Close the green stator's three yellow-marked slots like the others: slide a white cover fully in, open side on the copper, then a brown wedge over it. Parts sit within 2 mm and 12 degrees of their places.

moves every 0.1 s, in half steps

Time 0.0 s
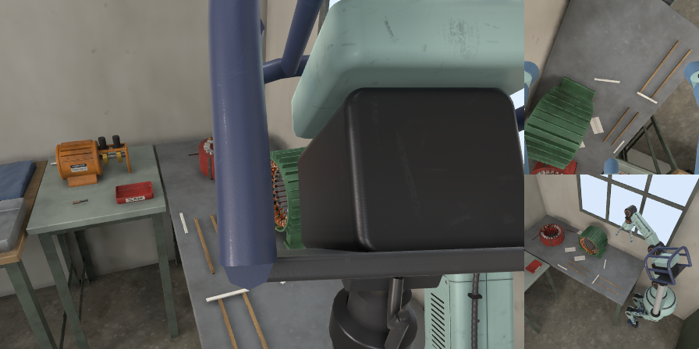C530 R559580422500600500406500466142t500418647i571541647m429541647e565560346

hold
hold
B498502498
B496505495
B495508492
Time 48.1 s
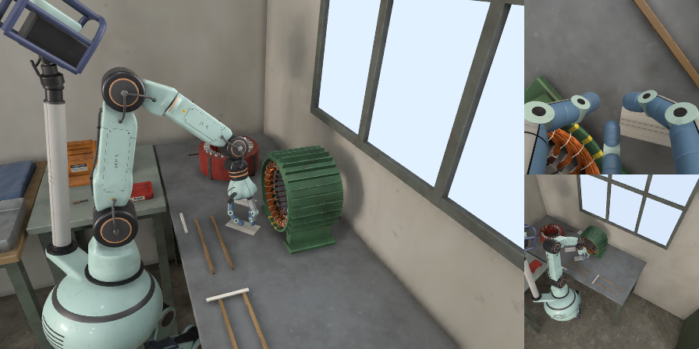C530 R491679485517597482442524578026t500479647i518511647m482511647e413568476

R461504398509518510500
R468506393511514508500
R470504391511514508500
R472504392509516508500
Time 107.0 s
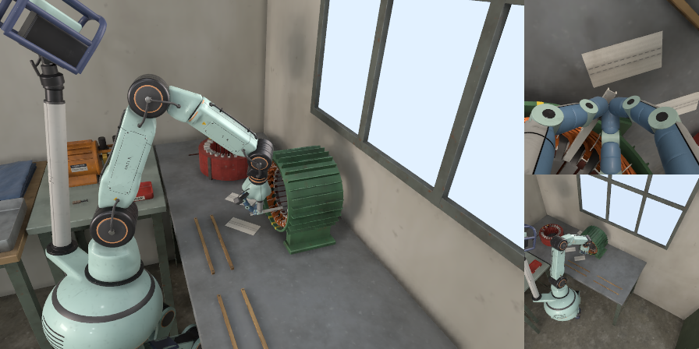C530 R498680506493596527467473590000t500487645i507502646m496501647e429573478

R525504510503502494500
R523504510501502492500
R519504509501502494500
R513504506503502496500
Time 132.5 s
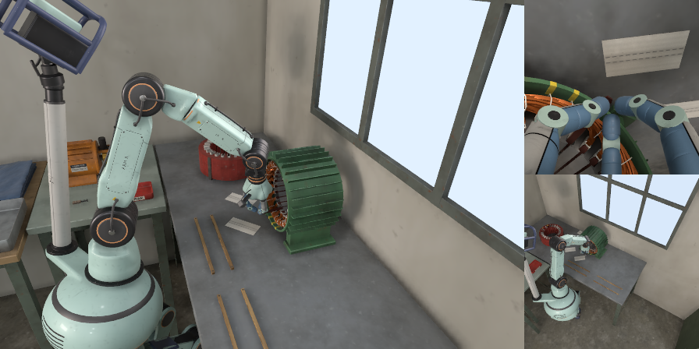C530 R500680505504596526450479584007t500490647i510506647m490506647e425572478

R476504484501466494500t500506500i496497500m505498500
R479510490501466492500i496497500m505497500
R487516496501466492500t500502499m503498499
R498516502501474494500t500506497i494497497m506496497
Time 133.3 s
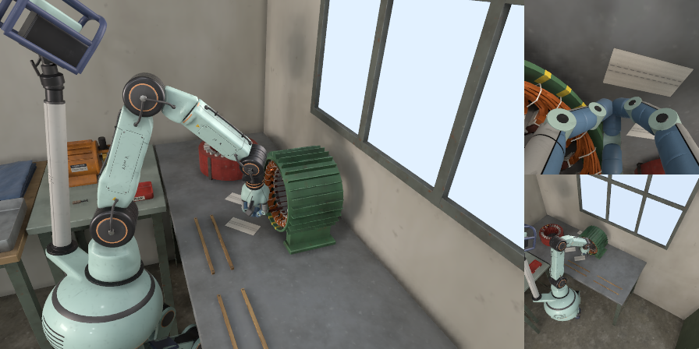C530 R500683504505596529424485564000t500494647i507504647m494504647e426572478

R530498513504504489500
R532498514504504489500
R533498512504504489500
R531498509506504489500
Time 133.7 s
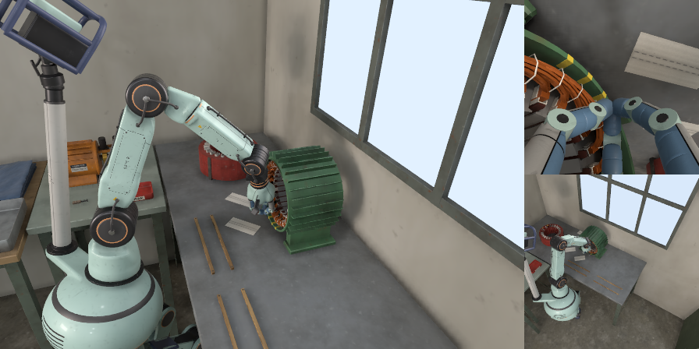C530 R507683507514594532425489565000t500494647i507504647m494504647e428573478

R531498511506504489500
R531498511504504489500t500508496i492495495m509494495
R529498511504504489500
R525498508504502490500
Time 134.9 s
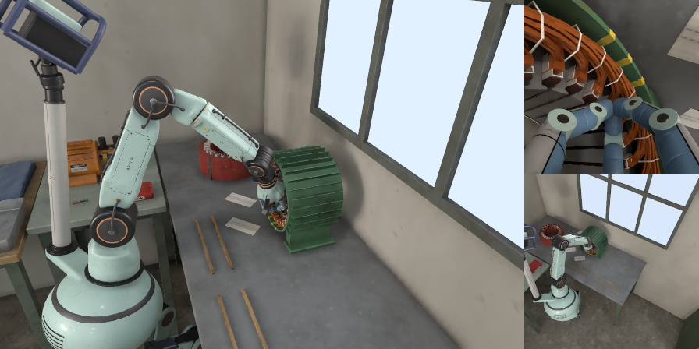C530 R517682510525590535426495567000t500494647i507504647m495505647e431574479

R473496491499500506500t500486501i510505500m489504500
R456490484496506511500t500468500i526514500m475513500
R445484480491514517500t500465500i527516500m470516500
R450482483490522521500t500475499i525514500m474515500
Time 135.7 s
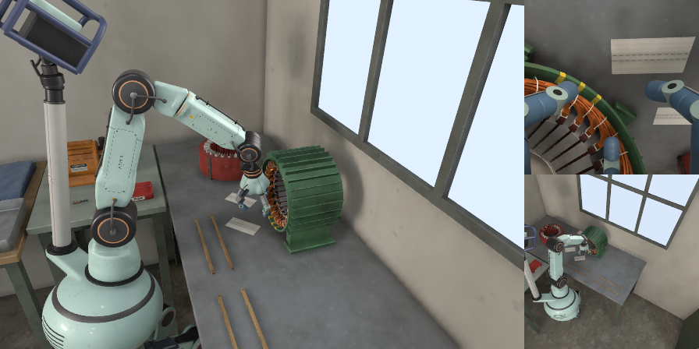C530 R500676504511598519450489586073t500456646i539522647m461522647e420570477

R469482491487530516500
R469484491487532514500
R469484491485532514500
R469484491486530512500
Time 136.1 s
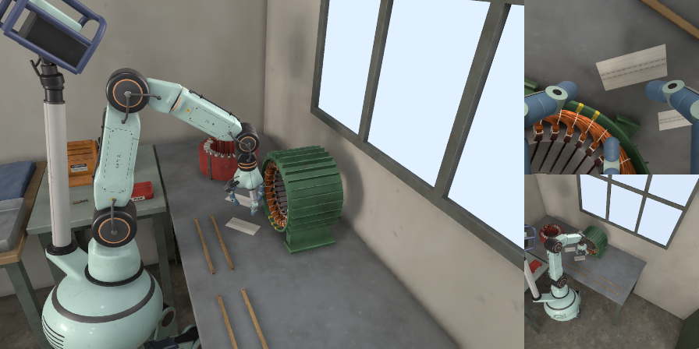C530 R493672502504600507473495596074t500455646i539522647m461523647e416569477

R473484491488526510500
R479488494490520509500
R487494496493514507500
hold
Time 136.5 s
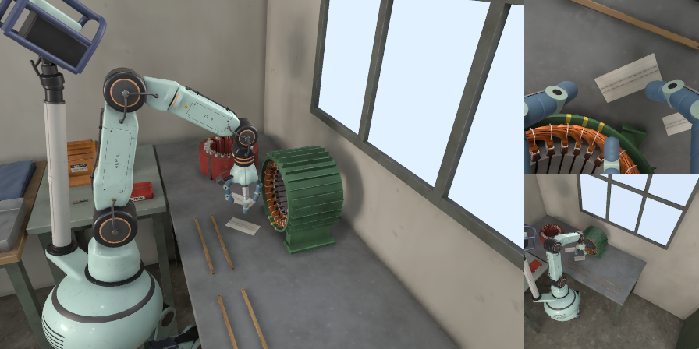C530 R489670500500600500486500599074t500455646i539522647m461523647e414569476

R498500500
R500500500500500500500
hold
hold
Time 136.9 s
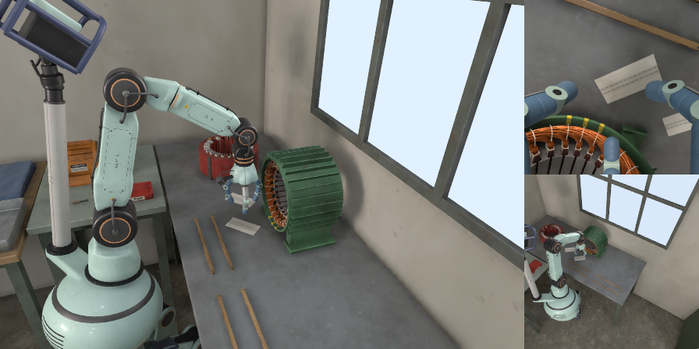C530 R489670500499600500486500599074t500455646i539522647m461523647e414569476

hold
hold
hold
hold
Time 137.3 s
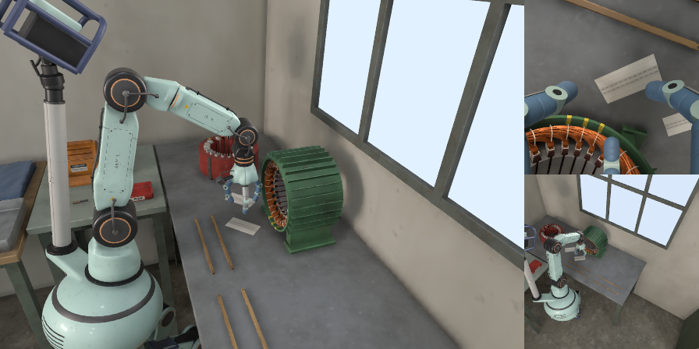C530 R489670500499600500486500599074t500455646i539522647m461523647e414569476

done
